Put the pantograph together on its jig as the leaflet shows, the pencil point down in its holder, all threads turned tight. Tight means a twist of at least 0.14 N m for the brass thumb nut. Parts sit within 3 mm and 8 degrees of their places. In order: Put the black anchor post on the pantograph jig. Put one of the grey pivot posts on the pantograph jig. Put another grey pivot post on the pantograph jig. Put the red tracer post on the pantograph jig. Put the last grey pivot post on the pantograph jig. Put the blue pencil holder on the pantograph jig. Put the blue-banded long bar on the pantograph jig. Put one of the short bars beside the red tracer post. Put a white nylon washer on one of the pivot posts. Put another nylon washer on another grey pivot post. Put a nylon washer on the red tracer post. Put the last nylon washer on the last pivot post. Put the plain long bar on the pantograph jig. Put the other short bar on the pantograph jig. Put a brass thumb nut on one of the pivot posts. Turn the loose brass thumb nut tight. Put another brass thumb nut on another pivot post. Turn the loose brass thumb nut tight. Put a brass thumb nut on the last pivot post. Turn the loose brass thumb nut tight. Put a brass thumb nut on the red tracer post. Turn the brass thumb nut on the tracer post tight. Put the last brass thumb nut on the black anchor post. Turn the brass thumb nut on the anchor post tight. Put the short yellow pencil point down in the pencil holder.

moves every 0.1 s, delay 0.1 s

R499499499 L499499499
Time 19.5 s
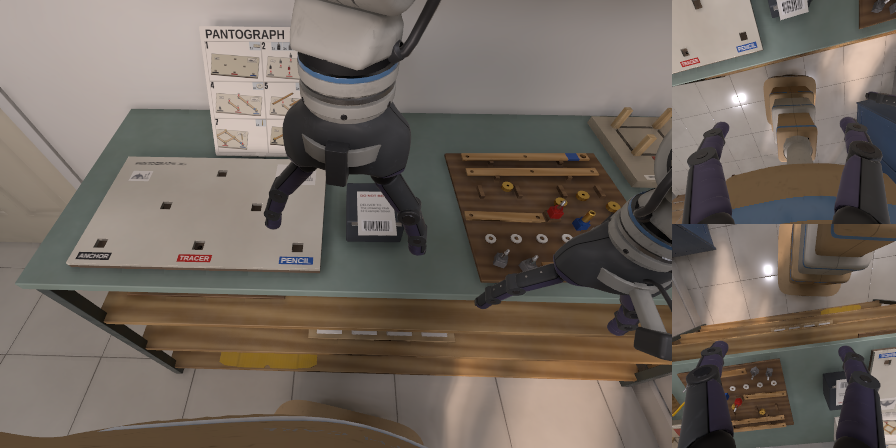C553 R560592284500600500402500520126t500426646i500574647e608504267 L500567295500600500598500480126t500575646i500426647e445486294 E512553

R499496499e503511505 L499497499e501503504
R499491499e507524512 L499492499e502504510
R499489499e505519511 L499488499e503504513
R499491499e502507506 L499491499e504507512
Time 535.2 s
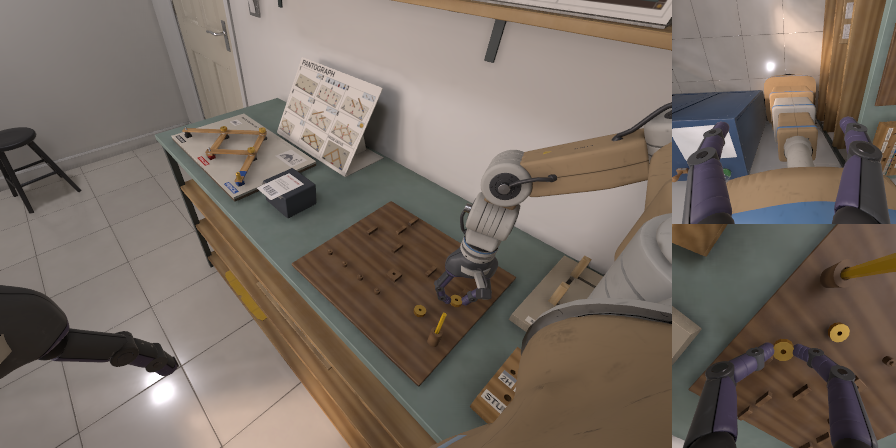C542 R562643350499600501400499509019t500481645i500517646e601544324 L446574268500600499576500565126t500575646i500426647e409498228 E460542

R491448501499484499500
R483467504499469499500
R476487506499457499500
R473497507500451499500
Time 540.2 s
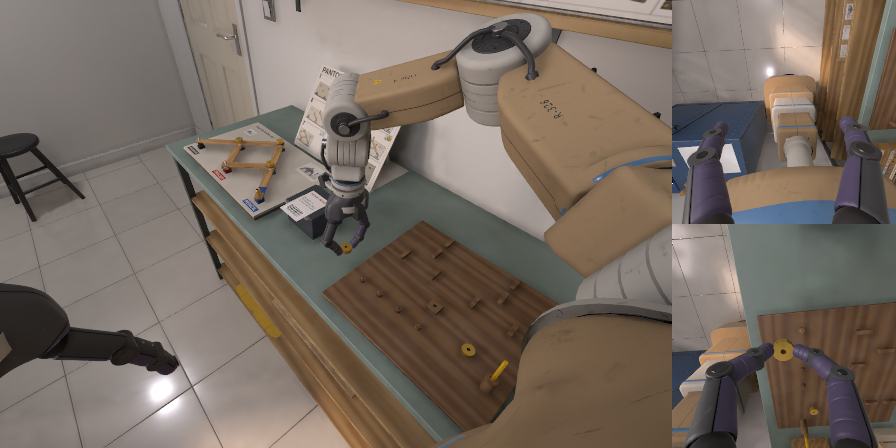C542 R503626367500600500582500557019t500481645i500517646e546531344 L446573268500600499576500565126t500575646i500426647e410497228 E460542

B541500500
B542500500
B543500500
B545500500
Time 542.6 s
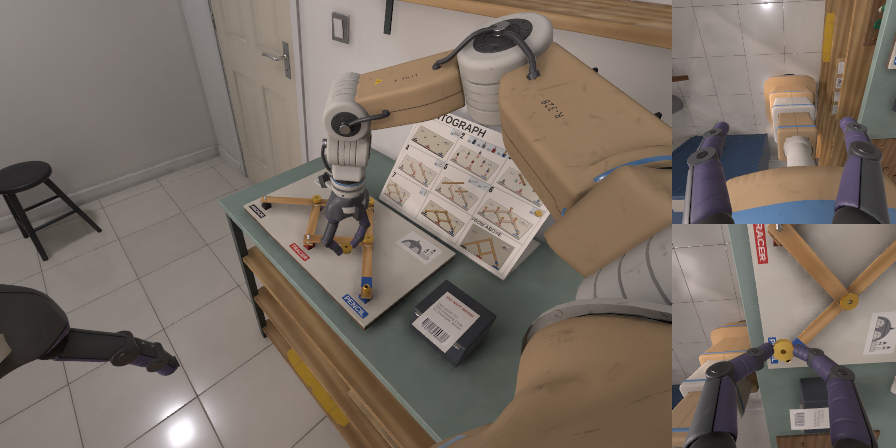C542 R503626367500600500582500557019t500481645i500517646e546531344 L446573268500600499576500565126t500575646i500426647e410497228 E460542

B535500500
B534500500
B532500500
B530500500
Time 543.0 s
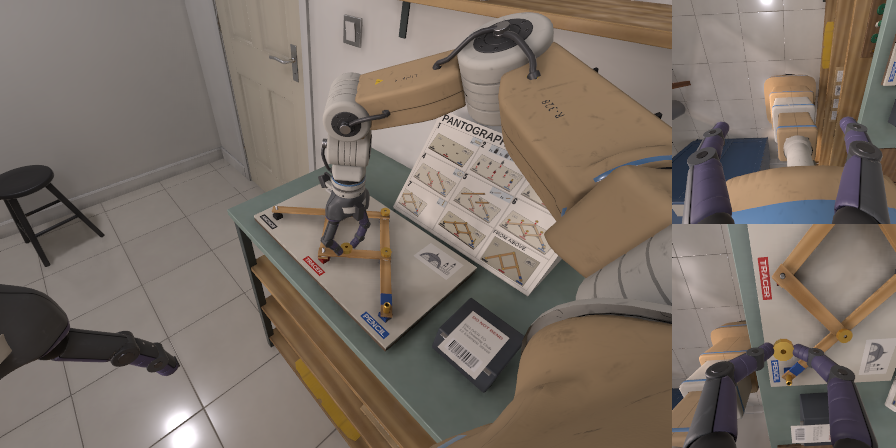C542 R503626367500600500582500557019t500481645i500517646e546531344 L446573268500600499576500565126t500575646i500426647e410497228 E460542

B527500500
B524500500
B522500500
B520500500
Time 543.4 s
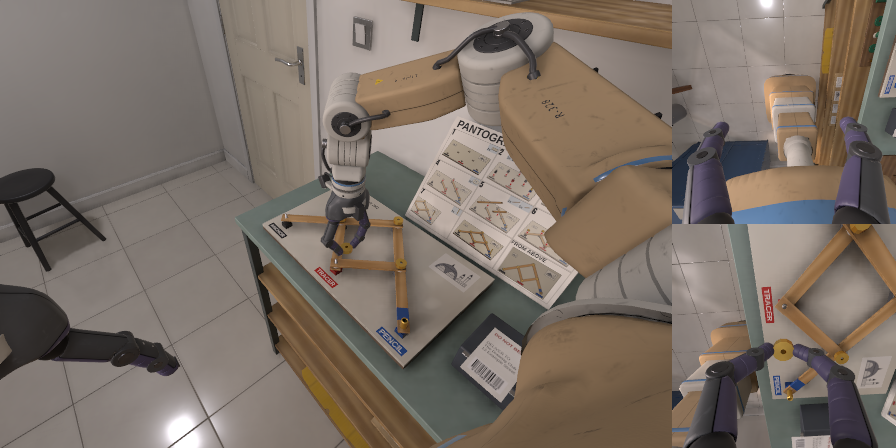C542 R504626367500600500582500557019t500481645i500517646e546531344 L446573268500600499576500565126t500575646i500426647e410497228 E460542

B517500500
B515500500
B512500500
B509500500
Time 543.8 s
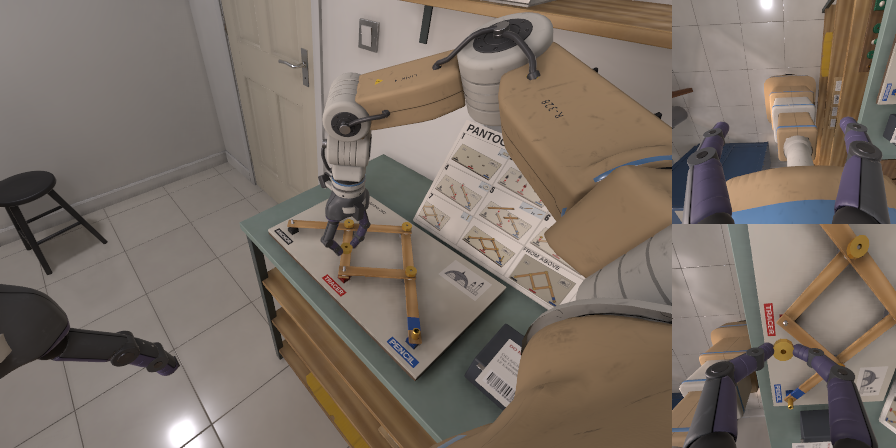C542 R504626367500600500582500557019t500481645i500517646e546531344 L446573268500600499576500565126t500575646i500426647e411497228 E460542

B506500501
B504500500
hold
hold
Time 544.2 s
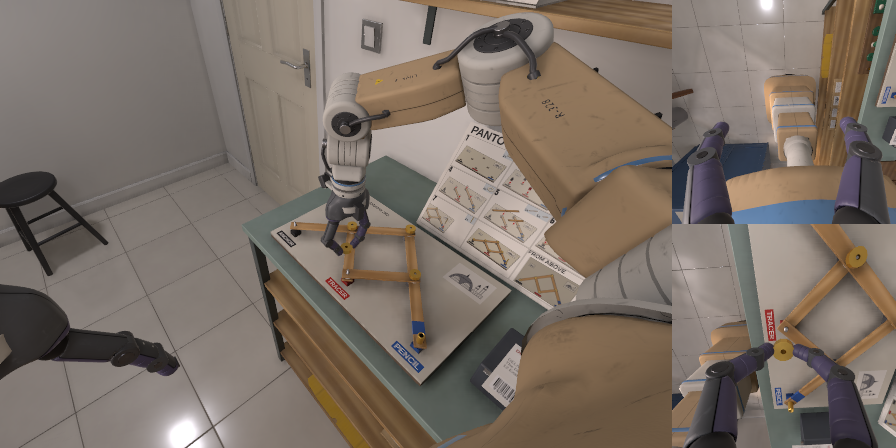C542 R504626367500600500582500557019t500481645i500517646e546531344 L446573268500600499576500565126t500575646i500426647e410497228 E460542

hold
R501509498
R502520498
R503525499
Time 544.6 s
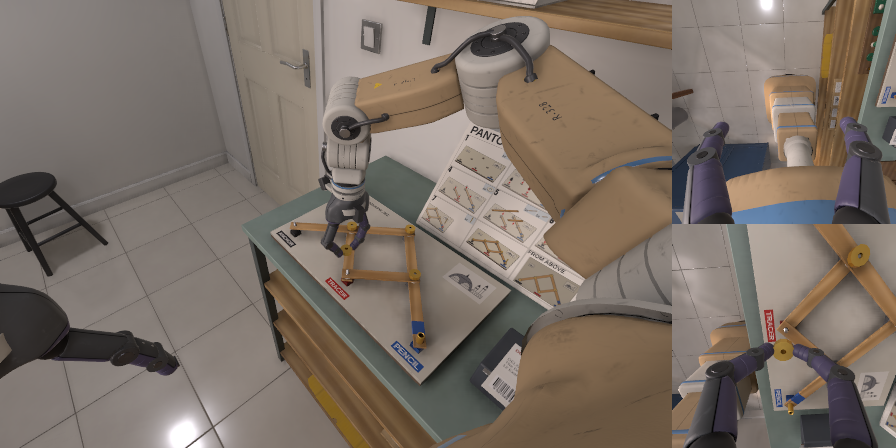C542 R504630367501600500582499557019t500481645i500517646e545534344 L446573268500600499576500565126t500575646i500426647e410497228 E460542

R503522499
R502512498
R501503497
hold
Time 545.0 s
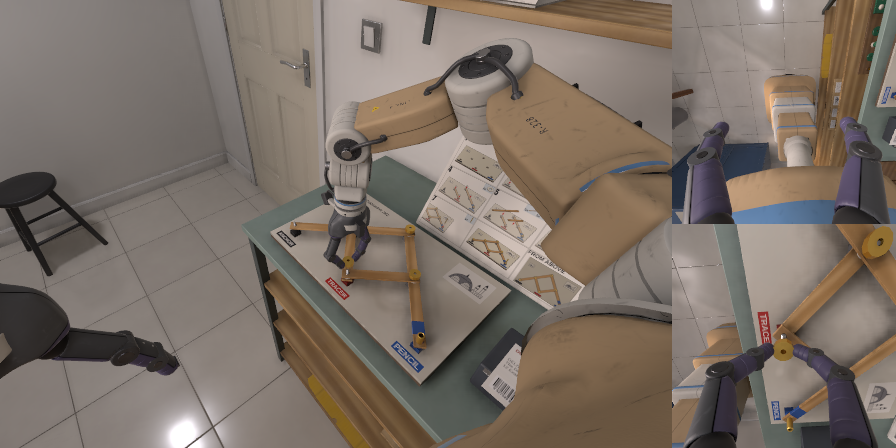C542 R505637367501600500582499557019t500481645i500517646e545537344 L446573268500600499576500565126t500575646i500426647e410497228 E460542

hold
R500506499
R500514500
R500516500
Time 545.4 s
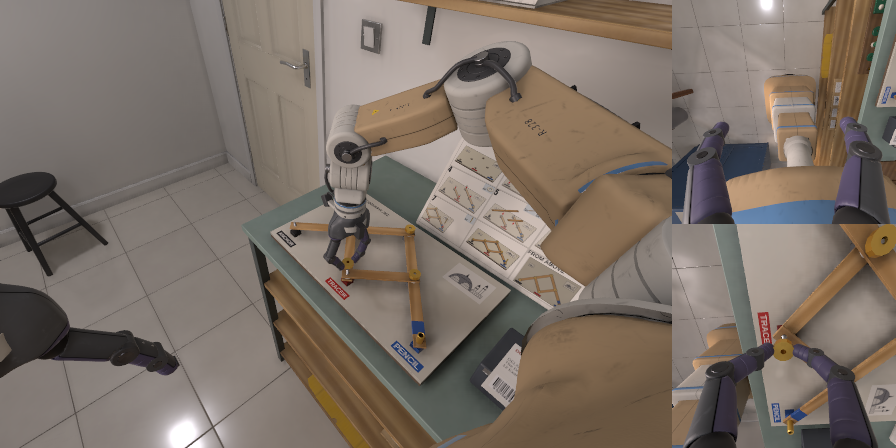C542 R505640368501600500582500557019t500481645i500517646e544540345 L446573268500600499576500565126t500575646i500426647e410497228 E460542

R500512499
R500505498
hold
hold
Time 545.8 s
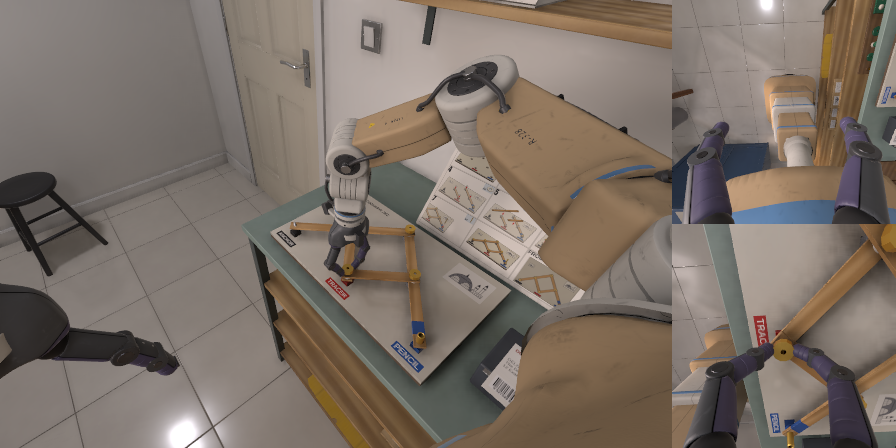C542 R505644368500600500582500557019t500481645i500517646e543542344 L446573268500600499576500565126t500575646i500426647e410497228 E460542

hold
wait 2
R500499498500523500500t500510497i500487496
R500499498500546500500t500509497i500488496
R501499498500556500500t500508497i500489496
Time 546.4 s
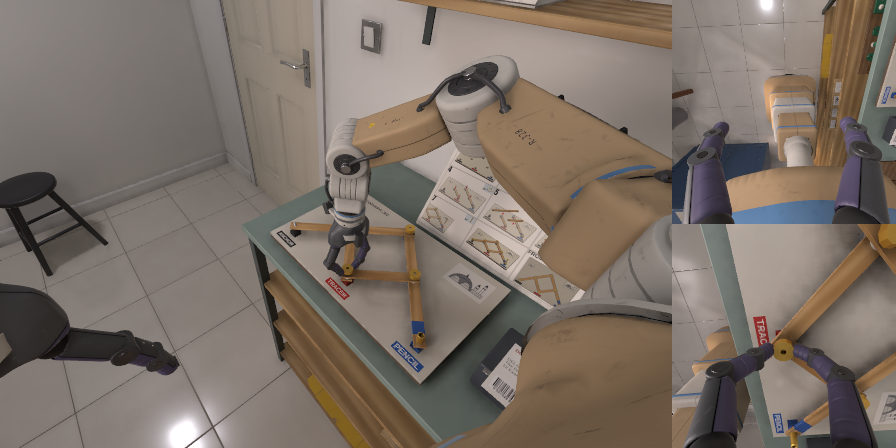C542 R505644368500600500592500538019t500481645i500517646e544543345 L446573268500600499576500565126t500575646i500426647e410497228 E460542

R500499498500557500500i500489496
R500499498501558500500t500507498
R500499498501557500500i500490497
R500499498500556500500
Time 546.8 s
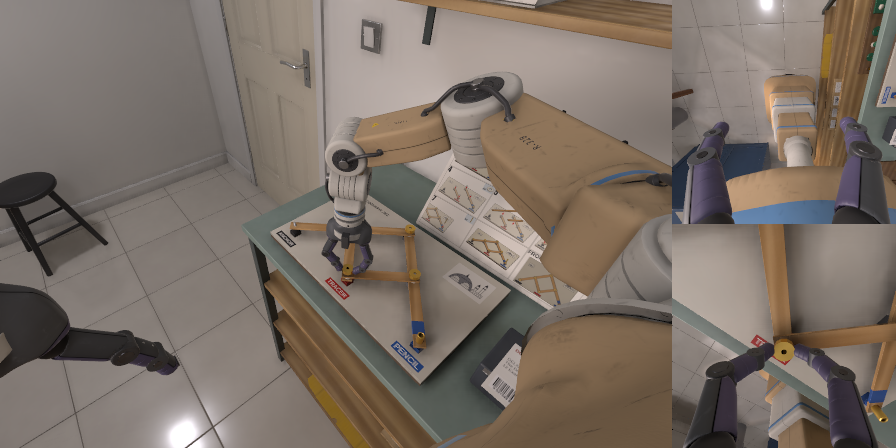C542 R505644367500600500591500458019t500481645i500518646e546547344 L446573268500600499576500565126t500575646i500426647e410497228 E460542

R499499498500556500500
R499499498500556500500
R499499498500558500500t500506498
R500499498500556500500e498506499
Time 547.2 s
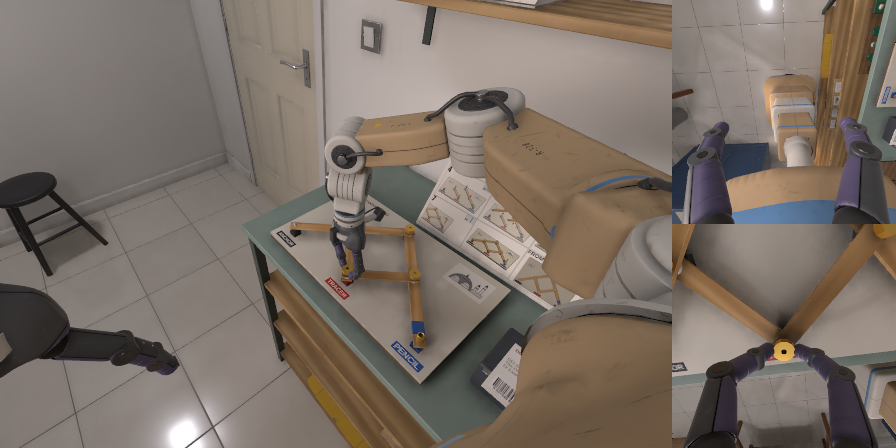C542 R504644367500600500532500405019t500481646i500518647e546551344 L446573268500600499576500565126t500575646i500426647e410497228 E460542

R499499498501557500500
R499500498501556500500
R499499499500557500500e498505498
R500499499500556500500
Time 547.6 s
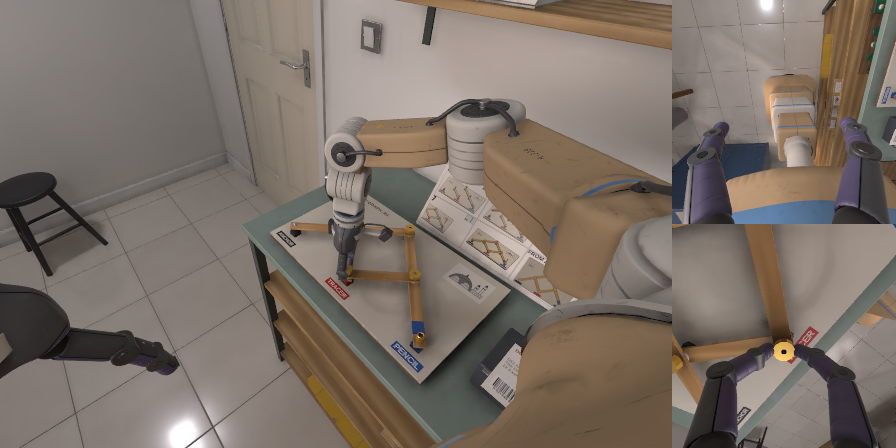C542 R504644367500600500453501412019t500481646i500518647e547553344 L446573268500600499576500565126t500575646i500426647e410497228 E460542

R500499499500557500500e496500500
R500500499500556500500
R499499499500557501500e497499500
R499499498501557501500
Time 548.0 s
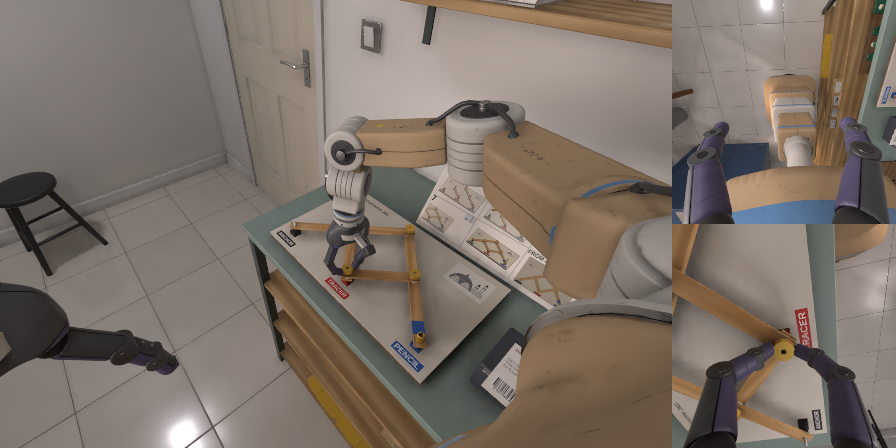C542 R504644368501600500403500475019t500481646i500518647e547553344 L446573268500600499576500565126t500575646i500426647e410497228 E460542

R500499499501556500500e497500500
R500500499500556500500
R500499499500556500500e496499500
R500499499500556500500
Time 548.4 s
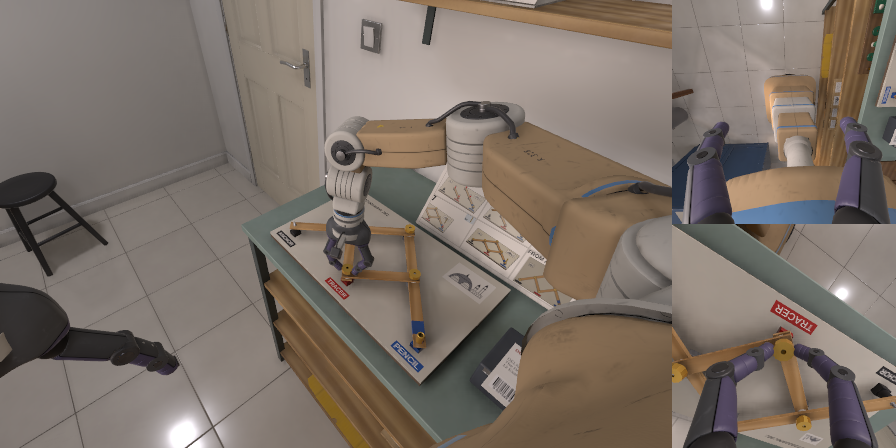C542 R504644368500600500415500553019t500481646i500517646e546554344 L446573268500600499576500565126t500575646i500426647e410497228 E460542

R500499499501557501500
R500500498501557501500e498505500
R501500498500553500500
R500499499500533500500
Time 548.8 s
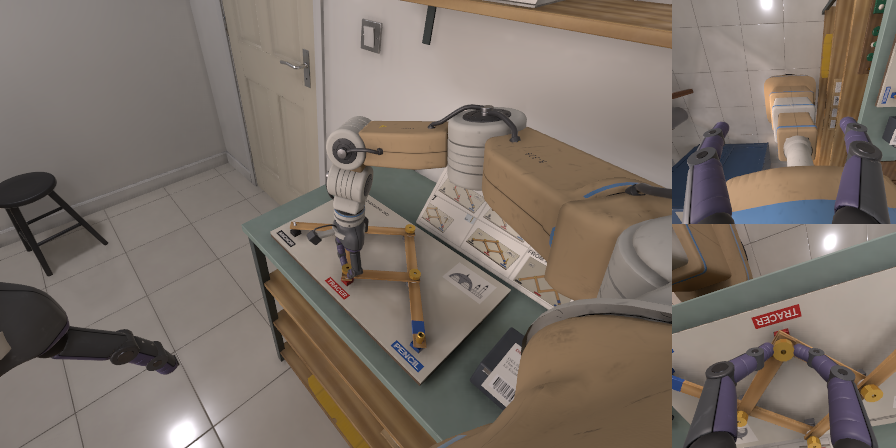C542 R504644368500600500481500598019t500481646i500517646e547555343 L446573268500600499576500565126t500575646i500426647e410497229 E460542

R500499499500513500500
hold
hold
Rt500505499i500493498
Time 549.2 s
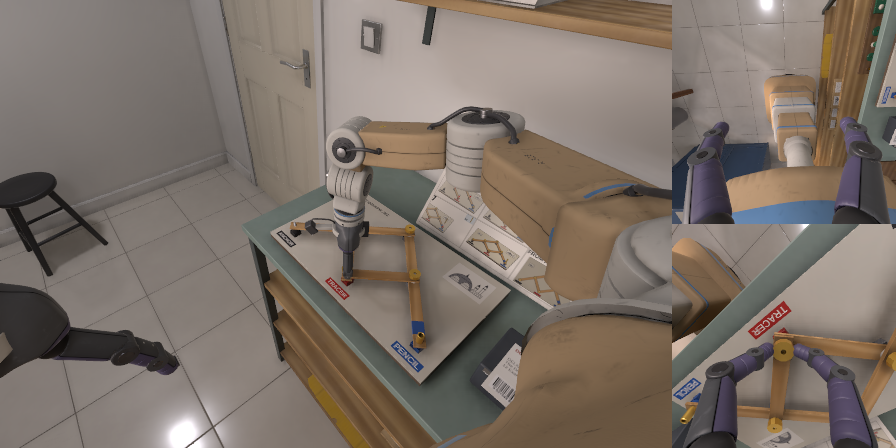C542 R504644368500600500502500600020t500481646i500517647e547556343 L446573268500600499576500565126t500575646i500426647e410497229 E460542

Rt500502499i500498499
Rt500499500i500501500
Rt500497500i500503500
Rt500495500i500505500
R500499498
hold
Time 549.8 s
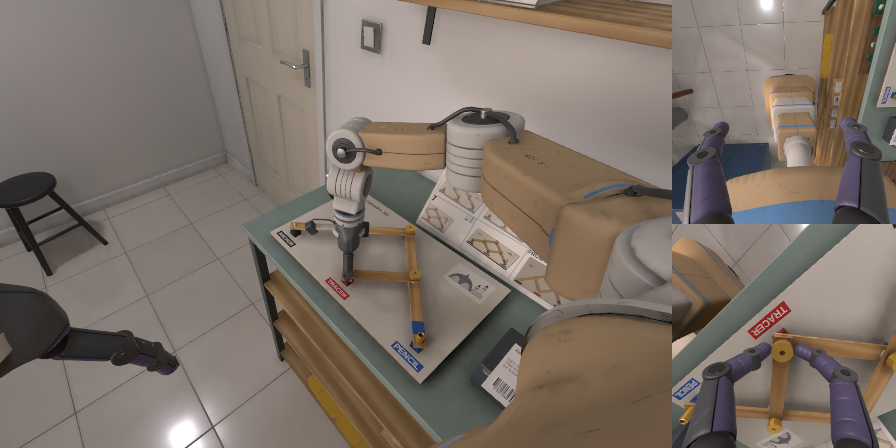C542 R504644368500600500501500600030t500475646i500522647e547556343 L446573268500600499576500565126t500575646i500426647e410497228 E460542

Ri500502500
R500498498500496500500i500502500
R501498497500477500500
R500498497501456500500e497491502
R500498497501445500500
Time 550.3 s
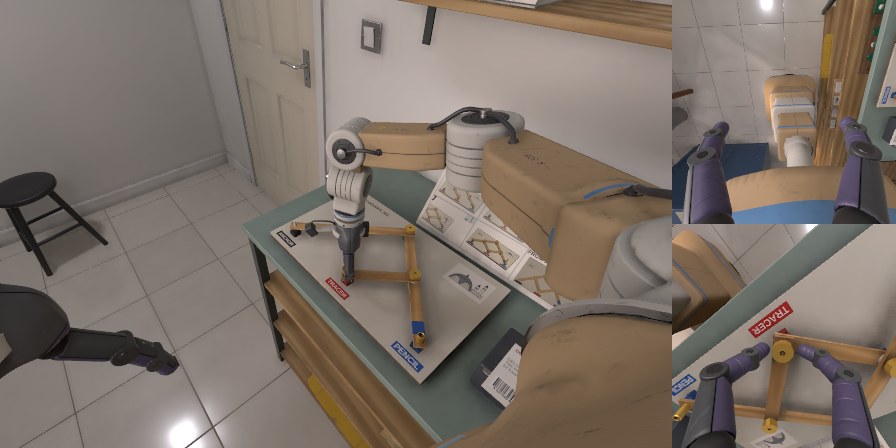C542 R504644367500600500480500598032t500475646i500524647e547554343 L446573268500600499576500565126t500575646i500426647e410497228 E460542

R500497498500441500500
R500498498499443500500
R500498498500442500500e494490502
R500498498500442500500
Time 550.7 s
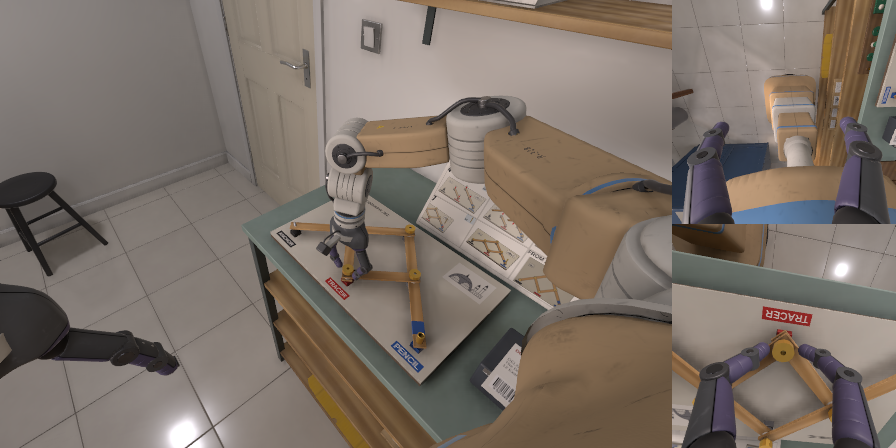C542 R504644367500600500414500550033t500475646i500525647e546550344 L446573268500600499576500565126t500575646i500426647e410497228 E460542

R500497498500443500500
R500498498500442500500
R501498499500442499500
R500498498500442499500
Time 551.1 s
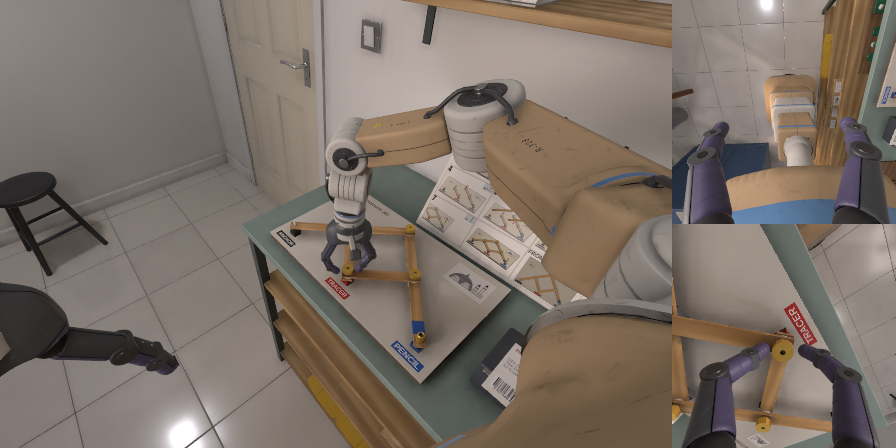C542 R504644367500600500405500470033t500475646i500525647e545547344 L446573268500600499576500565126t500575646i500426647e410497228 E460542

R500498498500442500500
R500498498500443500500
R500498499500443500500
R500498498500442500500
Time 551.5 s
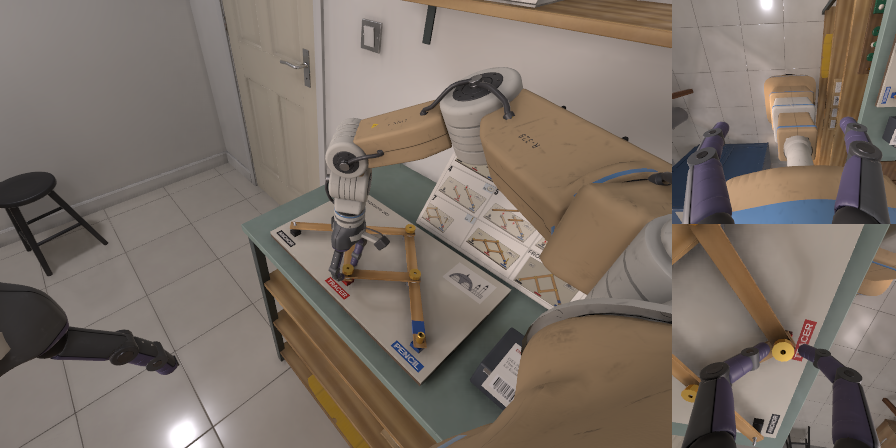C542 R504644367500600500458500409033t500475646i500525647e544544344 L446573268500600499576500565126t500575646i500426647e410497228 E460542

R500498498500442500500
R500498498500441500500
R500498499501441500500e498500499
R501498498500441500500
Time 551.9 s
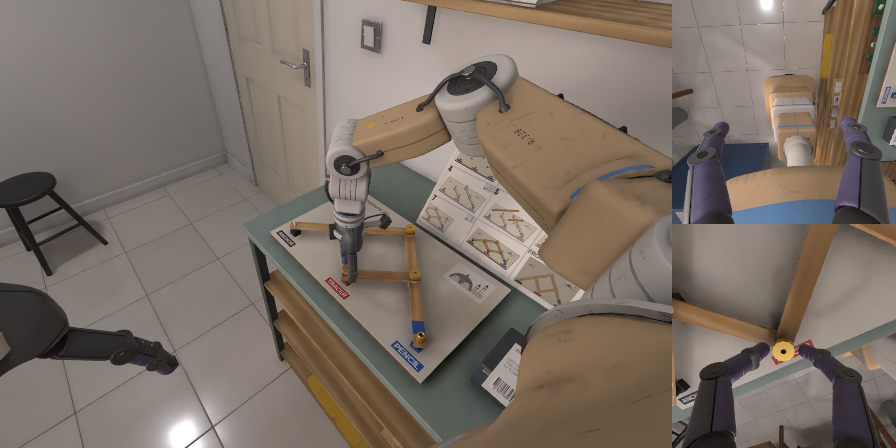C542 R504644367500600500540500408033t500475646i500525647e543541344 L446573268500600499576500565126t500575646i500426647e410497228 E460542

R501498498500442500500e499503500
R500498499500442500500e498504500
R501498499500443500500
R500498499500441500500e497501499
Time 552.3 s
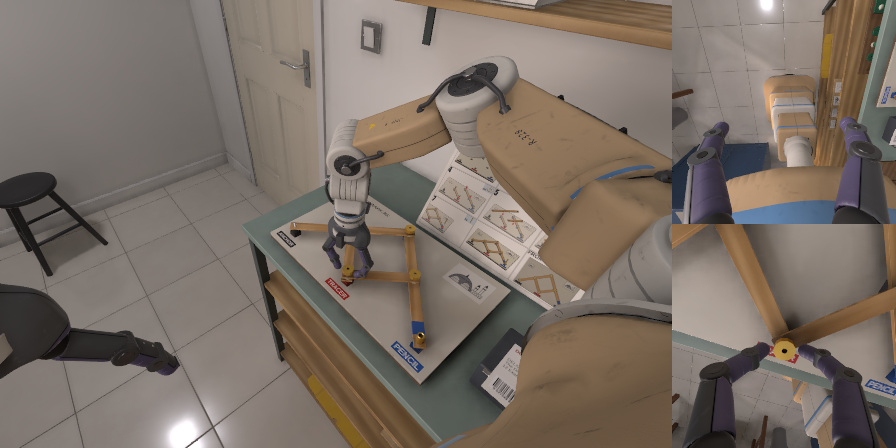C542 R505644367500600500595500468033t500475646i500525647e543542344 L446573268500600499576500565126t500575646i500426647e410497228 E460542

R500497498501441500500e499501500
R500498498500442500500
R500498499500446500500t500504500i500495500
R500498499500465500500
